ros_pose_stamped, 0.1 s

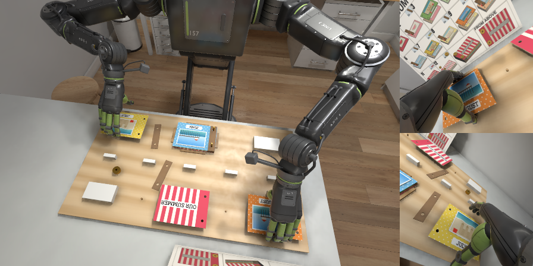R 386 -257 56, -2 1 -100, 100 -4 -2, 96, tips 15 -26 115, 21 118 116, 4 118 118, -13 117 116, -28 114 95. L 630 249 28, -2 -1 -100, -100 -4 2, 96, tips 9 2 125, 22 -116 120, 5 -113 124, -14 -116 119, -28 -112 96. Base. Camera 777 59 636, -54 -6 -84, -14 99 2
right_pose: {position: {x: 0.3863, y: -0.2568, z: 0.0556}, orientation: {x: -0.722, y: -0.692, z: 0.003, w: 0.008}}
right_gripper: {position: 0.0960}
right_thumb: {thumb_x: 0.0152, thumb_y: -0.0258, thumb_z: 0.1151}
right_index: {index_x: 0.0210, index_y: 0.1184, index_z: 0.1162}
right_middle: {middle_x: 0.0040, middle_y: 0.1180, middle_z: 0.1180}
right_ring: {ring_x: -0.0125, ring_y: 0.1174, ring_z: 0.1156}
right_little: {little_x: -0.0278, little_y: 0.1138, little_z: 0.0953}
left_pose: {position: {x: 0.6304, y: 0.2490, z: 0.0282}, orientation: {x: 0.722, y: -0.692, z: -0.003, w: 0.009}}
left_gripper: {position: 0.0960}
left_thumb: {thumb_x: 0.0092, thumb_y: 0.0018, thumb_z: 0.1249}
left_index: {index_x: 0.0217, index_y: -0.1158, index_z: 0.1198}
left_middle: {middle_x: 0.0045, middle_y: -0.1126, middle_z: 0.1245}
left_ring: {ring_x: -0.0137, ring_y: -0.1158, ring_z: 0.1188}
left_little: {little_x: -0.0280, little_y: -0.1125, little_z: 0.0964}
base: {forward: 0.0000, left: 0.0000, turn_left: 0.000}

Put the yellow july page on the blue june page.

right_pose: {position: {x: 0.3861, y: -0.2572, z: 0.0415}, orientation: {x: -0.724, y: -0.690, z: 0.005, w: 0.009}}
right_thumb: {thumb_x: 0.0152, thumb_y: -0.0228, thumb_z: 0.1181}
right_index: {index_x: 0.0210, index_y: 0.1194, index_z: 0.1162}
right_middle: {middle_x: 0.0040, middle_y: 0.1190, middle_z: 0.1180}
right_ring: {ring_x: -0.0125, ring_y: 0.1168, ring_z: 0.1160}
right_little: {little_x: -0.0281, little_y: 0.1122, little_z: 0.0961}
left_pose: {position: {x: 0.6305, y: 0.2491, z: 0.0279}, orientation: {x: 0.722, y: -0.692, z: -0.003, w: 0.009}}
left_gripper: {position: 0.0861}
left_thumb: {thumb_x: 0.0095, thumb_y: -0.0071, thumb_z: 0.1263}
left_index: {index_x: 0.0210, index_y: -0.1119, index_z: 0.1216}
left_middle: {middle_x: 0.0047, middle_y: -0.1097, middle_z: 0.1253}
left_ring: {ring_x: -0.0138, ring_y: -0.1140, ring_z: 0.1189}
left_little: {little_x: -0.0278, little_y: -0.1121, little_z: 0.0958}
base: {forward: 0.0000, left: 0.0001, turn_left: 0.000}
